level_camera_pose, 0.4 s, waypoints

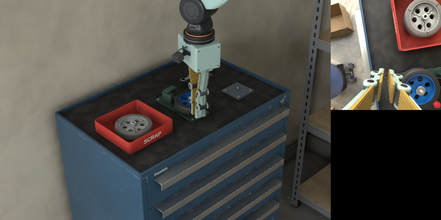R 71 915 1435, -1 100 0, -42 -1 91, 12. Camera 1001, -2 54 84, 100 3 0
R518729609499600500458499591012

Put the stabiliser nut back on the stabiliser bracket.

R516720620500600501418500557000
